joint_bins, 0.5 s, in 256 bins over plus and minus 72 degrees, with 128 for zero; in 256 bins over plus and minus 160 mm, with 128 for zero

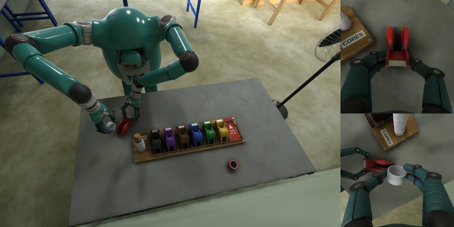R joints 118 60 -104 93 -66 60 -105, 535 -138 175, 15 19 -97, 90 -43 5, 36, tips 0 -30 145, 12 21 146, -12 25 146. L joints 103 33 -105 119 -151 55 8, 429 -76 41, 53 -43 -74, -63 -78 0, 38, tips 0 28 145, 12 -28 146, -12 -27 146. Torso joints 473. Base. Camera 909 72 879, -49 11 -87, 18 98 3

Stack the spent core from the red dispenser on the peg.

118 149 145 146 124 72 126 42 128 128 128 128 127 128 128 128 128 128 128 128 128 128 127 128 48 128 128 128 128 128 128 128 128 128 129 128 128 128
